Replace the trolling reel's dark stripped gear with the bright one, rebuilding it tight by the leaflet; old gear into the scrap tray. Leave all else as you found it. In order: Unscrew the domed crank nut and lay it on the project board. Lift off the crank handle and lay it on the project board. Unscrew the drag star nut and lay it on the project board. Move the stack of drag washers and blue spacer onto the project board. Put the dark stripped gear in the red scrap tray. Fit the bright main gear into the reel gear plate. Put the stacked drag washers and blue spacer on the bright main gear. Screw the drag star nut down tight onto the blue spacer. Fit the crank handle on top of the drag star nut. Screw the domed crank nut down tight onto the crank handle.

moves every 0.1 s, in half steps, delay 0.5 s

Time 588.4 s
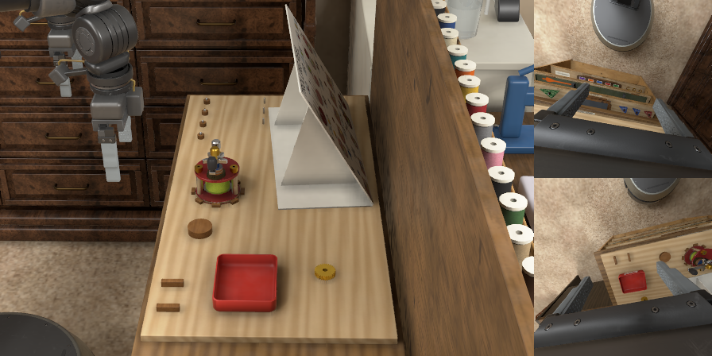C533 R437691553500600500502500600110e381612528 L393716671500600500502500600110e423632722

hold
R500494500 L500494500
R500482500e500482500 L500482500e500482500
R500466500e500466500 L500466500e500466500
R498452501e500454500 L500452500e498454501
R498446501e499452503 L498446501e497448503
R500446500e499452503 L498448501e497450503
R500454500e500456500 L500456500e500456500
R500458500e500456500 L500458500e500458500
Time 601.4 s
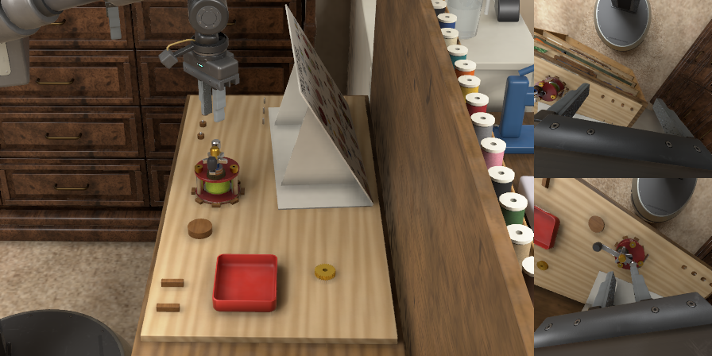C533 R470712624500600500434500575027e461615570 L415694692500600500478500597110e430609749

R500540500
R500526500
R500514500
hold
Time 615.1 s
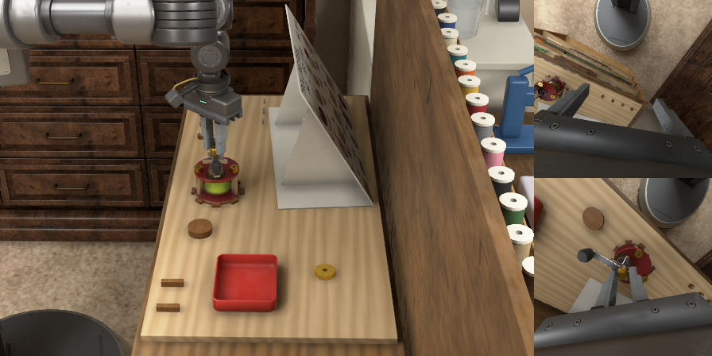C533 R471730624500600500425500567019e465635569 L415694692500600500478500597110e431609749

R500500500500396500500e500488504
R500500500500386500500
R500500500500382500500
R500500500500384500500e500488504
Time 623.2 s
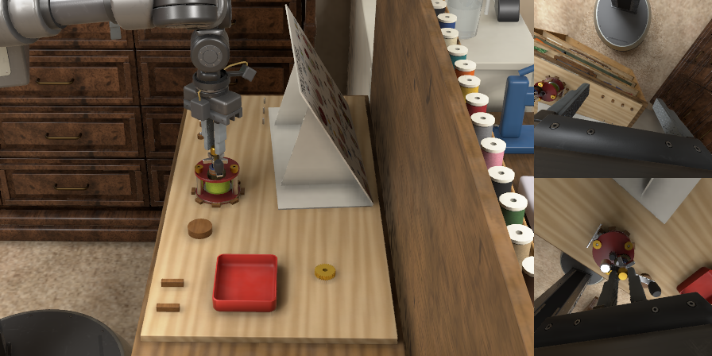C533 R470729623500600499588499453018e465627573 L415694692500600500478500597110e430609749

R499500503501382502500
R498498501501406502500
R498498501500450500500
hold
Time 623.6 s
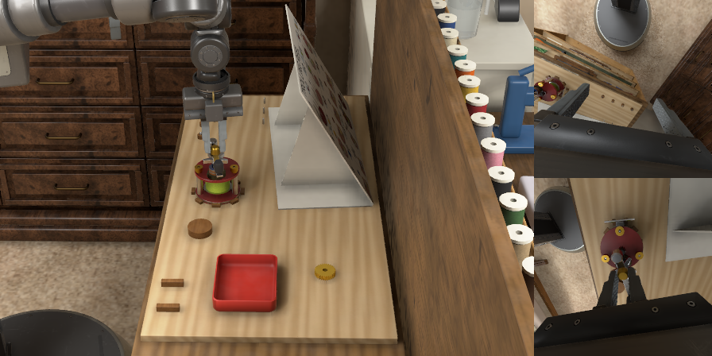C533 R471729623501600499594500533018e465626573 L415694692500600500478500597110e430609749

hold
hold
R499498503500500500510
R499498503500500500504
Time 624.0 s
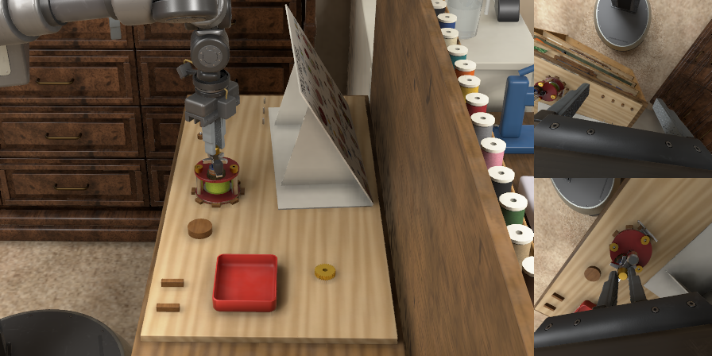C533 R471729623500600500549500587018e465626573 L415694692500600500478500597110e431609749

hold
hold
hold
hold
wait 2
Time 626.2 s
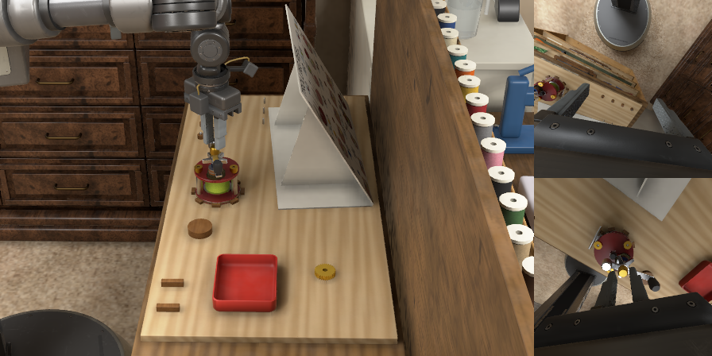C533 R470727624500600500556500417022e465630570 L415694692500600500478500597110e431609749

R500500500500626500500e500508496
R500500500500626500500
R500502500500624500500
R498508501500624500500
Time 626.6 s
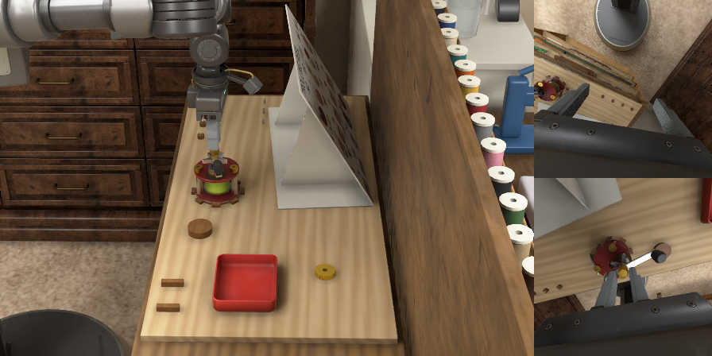C533 R470727624500600500470500405022e465632569 L415694692500600500478500597110e430609749

R500512500500626500500e501498508
R500514500500626500500e501492508
R500510500500608500500e501498502
R498504501500572500500e501506502
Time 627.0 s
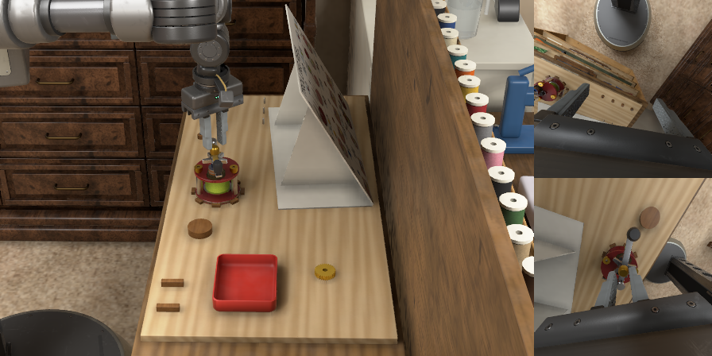C533 R470727624500600500408500462022e465634568 L415694692500600500478500597110e430609749

R500500500500538500488
R500500500500516500500
hold
hold
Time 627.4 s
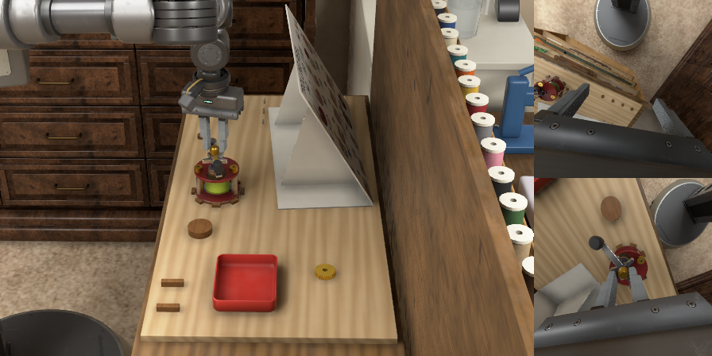C533 R471729624500600500410500544022e465635569 L415694692500600500478500597110e430609749

hold
hold
R500500500500482500500
R500500500500450500500
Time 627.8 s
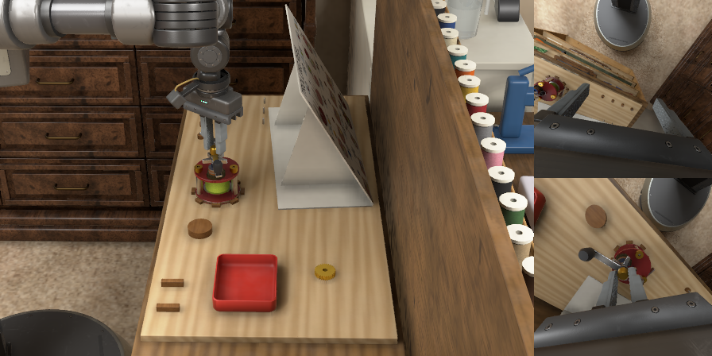C533 R470729624500600500419500559018e465635569 L415694692500600500478500597110e430609749

R500500500500420500500
R500500500500398500500e500488504
R500500500500386500500
R500500500500382500500
R500500500500382500500
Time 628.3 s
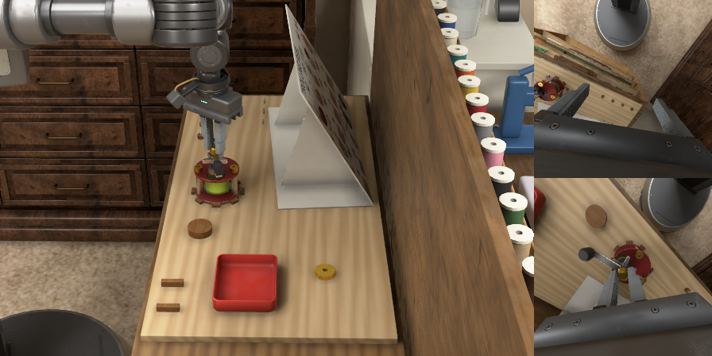C533 R470729624500600500415500552018e465635569 L415694692500600500478500597110e430609749

R500500500500384500500e500486509
R500500500500382500500
R500500500500382500500
R502500499500382500500
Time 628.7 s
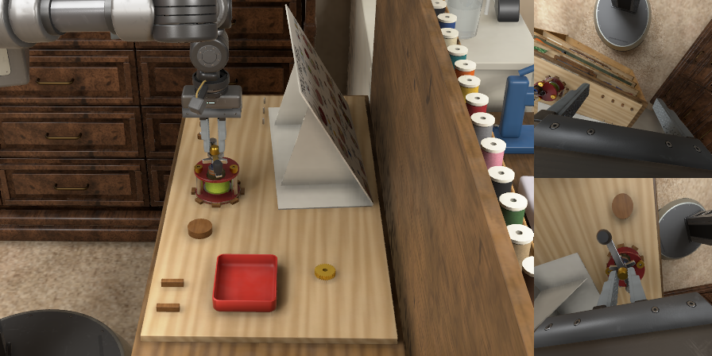C533 R470729624500600500402500482018e465633570 L414694692500600500478500597110e430609749

R502498499500382500500e499482507
R503498501500380500500
R501500502499382498500
R501498502499382498500
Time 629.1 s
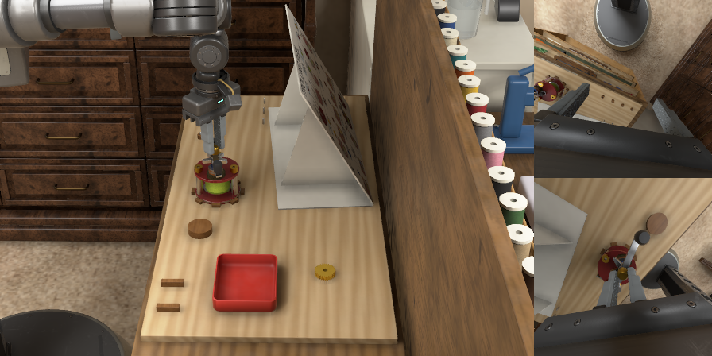C533 R470729624500600500447500415018e465631570 L414694692500600500478500597110e430609749

R501498502500382500500e500486509
R501500502500382500500
R499498503500382500500
R499498503500380500500
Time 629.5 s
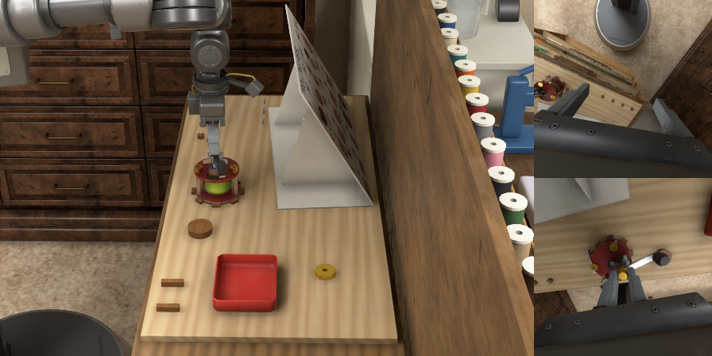C533 R470729624500600500527500404018e465628572 L414694692500600500478500597110e430609749

R499500503500380500500e501506497
R498500501500380500500
R498500501500382500500
R498498501501382502500
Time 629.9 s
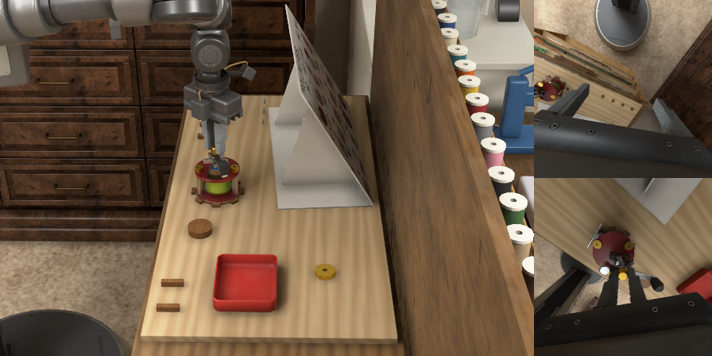C533 R471729623500600500589500454018e465626573 L415694692500600500478500597110e430609749

R497498503500382500500
R497498503500406500500e500488509
R499498503500452500500
hold
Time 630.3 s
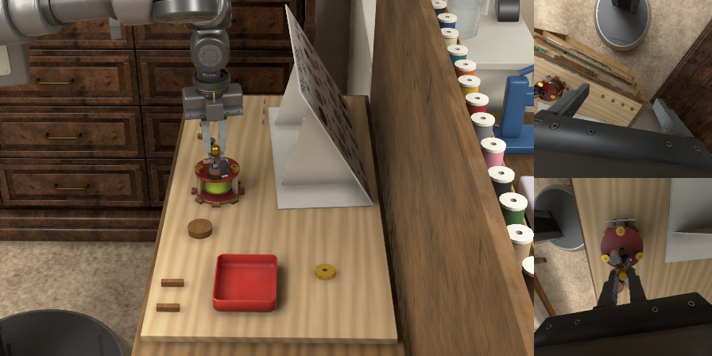C533 R471729623501600500593500536018e465626573 L415694692500600500478500597110e431609749

hold
R498500501
R498500501500500500510
R498498501500500500504
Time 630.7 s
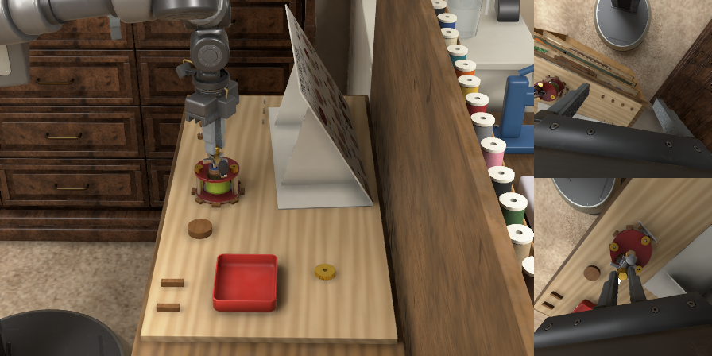C533 R471729624501600500547500588018e465624574 L415694692500600500478500597110e431609749

hold
hold
R500500500
hold
R500500500500506500500
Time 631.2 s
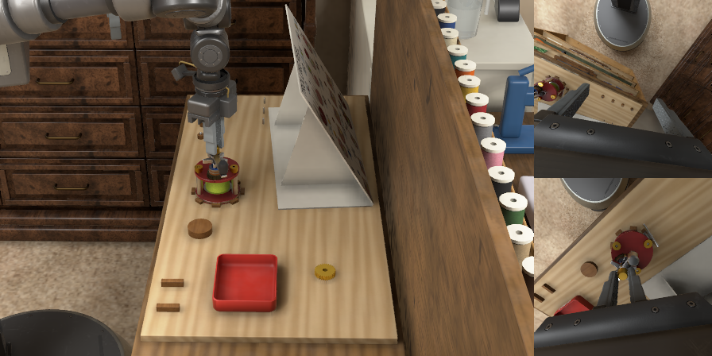C533 R471729624500600500545500589023e465624574 L415694692500600500478500597110e431609749

R500500500500530500500
R500500500500560500500
R500500500500588500500
R500500500500602500500e500508496
R500502500500608500500
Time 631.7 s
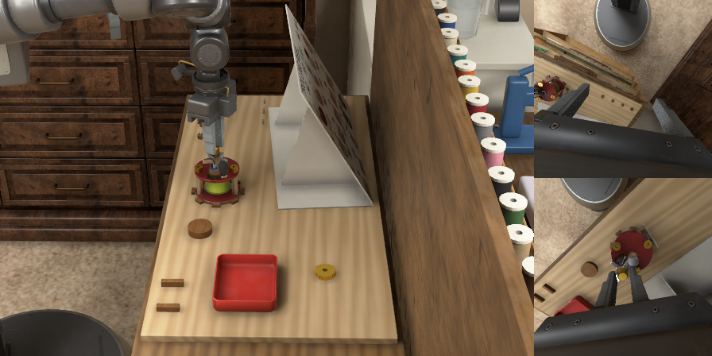C533 R471729624500600500545500589022e465624574 L415694692500600500478500597110e431609749

R498500501500604500500
R498500501500580500500
R500500500500548500500
R500500500500522500500
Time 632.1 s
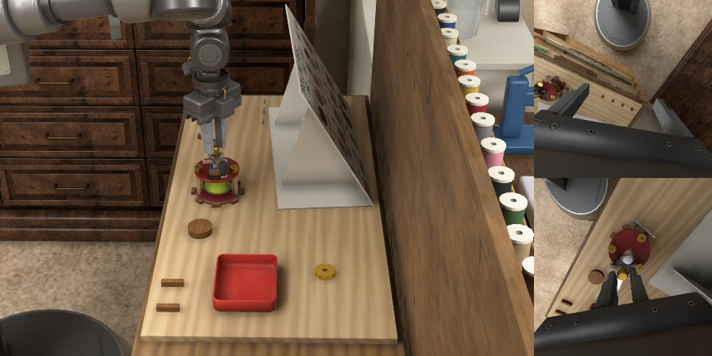C533 R471729624500600500580500559022e465626573 L415694692500600500478500597110e430609749

hold
hold
R500500500500500500488
hold
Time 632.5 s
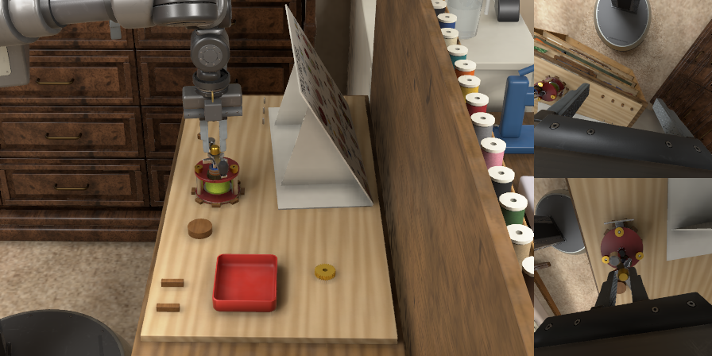C533 R470729624500600500600500501022e465628572 L415694692500600500478500597110e430609749

hold
hold
R499500498500494500500
R499500498500468500500e499492503
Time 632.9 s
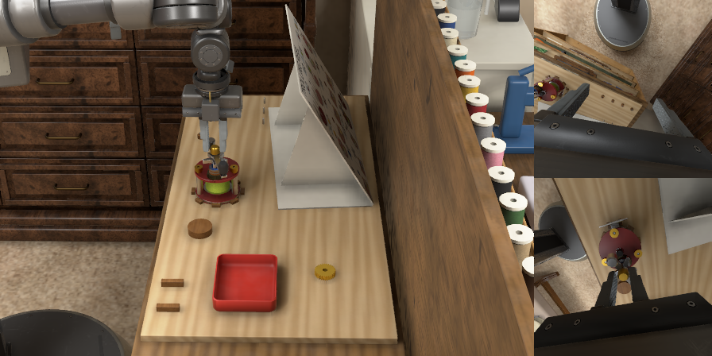C533 R470729624500600500600500494022e465628572 L415694692500600500478500597110e430609749

R500500500500438500500
R500500500500410500500
R500500500500394500500
R500500500500388500500e500484509
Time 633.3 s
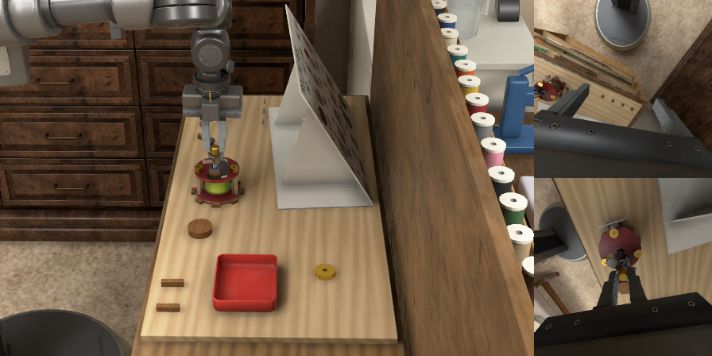C533 R471729624500600500600500496018e465628572 L415694692500600500478500597110e430609749

R500500500500388500500
R500500500500386500500
R500500500500394500500
R500500500500430500500
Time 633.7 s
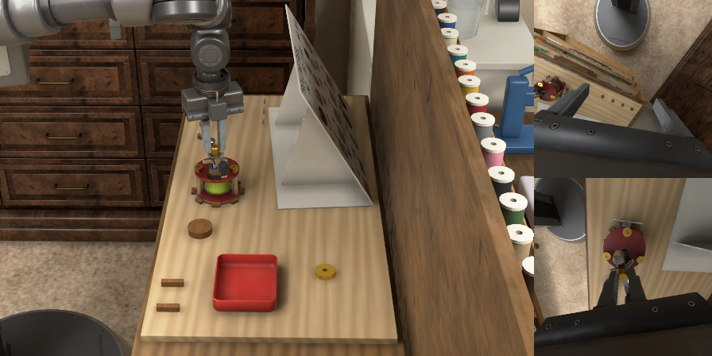C533 R470729624500600500587500550018e465626573 L414694692500600500478500597110e430609749

R500500500500470500500
hold
hold
hold
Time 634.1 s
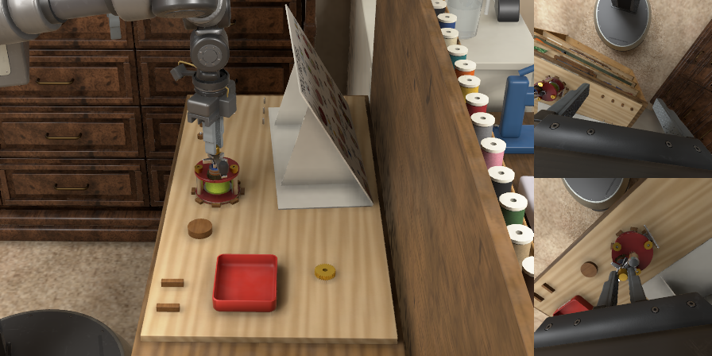C533 R470729624500600500527500596018e465624574 L415694692500600500478500597110e430609749

R500494500
R500490500
hold
hold
hold
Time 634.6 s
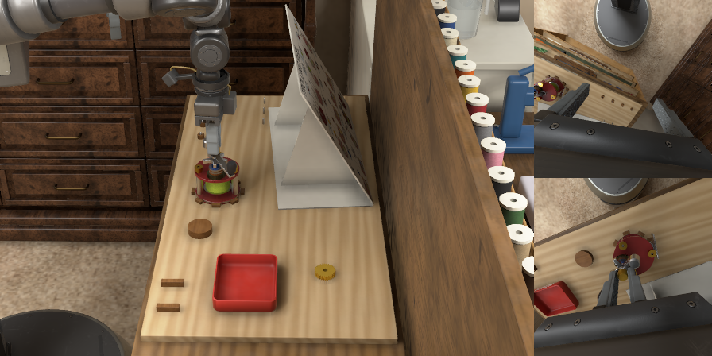C533 R470729624500600500514500599018e465624575 L415694692500600500478500597110e430609749

R500480500
R501460502e490464498
R502444514500502500500
R501446532500506500500
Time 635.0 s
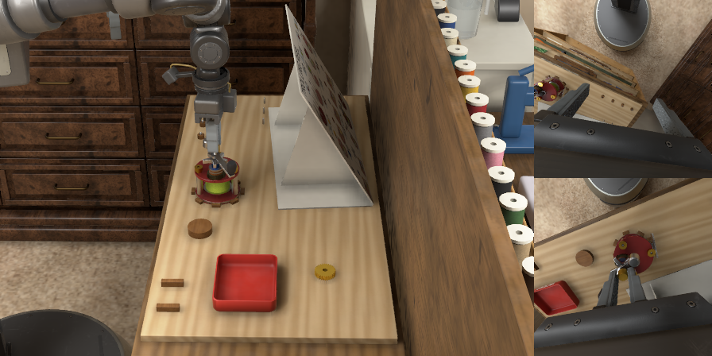C533 R470728624500600500514500599018e465623574 L415694692500600500478500597110e430609749

R506460565500512500500
R511480596500516500500
R513494616500518500500
R515500620500522500500
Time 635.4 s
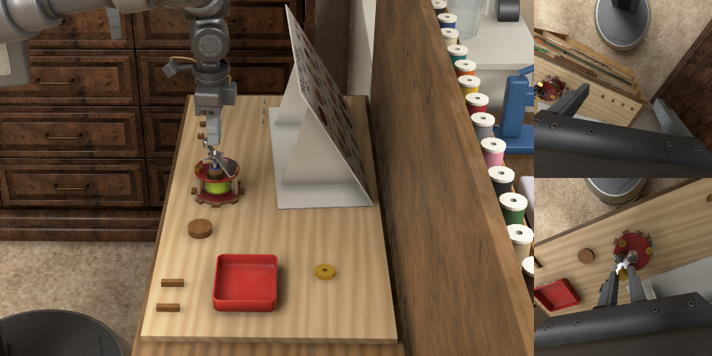C533 R471721625500600500514500599018e463617574 L415694692500600500478500597110e431609749

R514504618500524500500
R512512613500524500500
R508536599502524499500
R508564584502524499500
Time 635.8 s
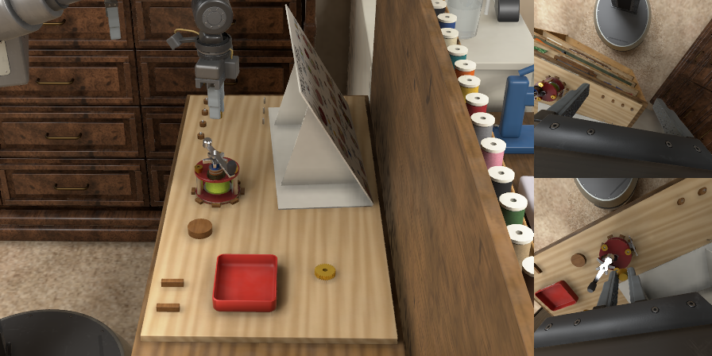C533 R472716641500600500524500597018e465615589 L415694692500600500478500597110e431609749

R508592560502524499500
R507608541502522499500
R503614523502520499500
R502610510499516498500
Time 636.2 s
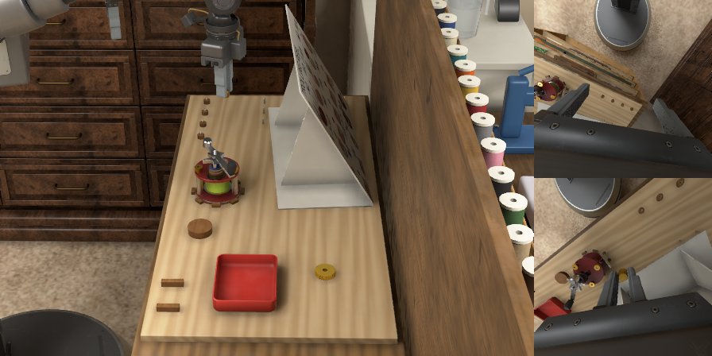C533 R474719665500600499541501591018e466620611 L414694692500600500478500597110e431609749

R502596504499512498500
R500578500
R500552500502504499500
R499534498
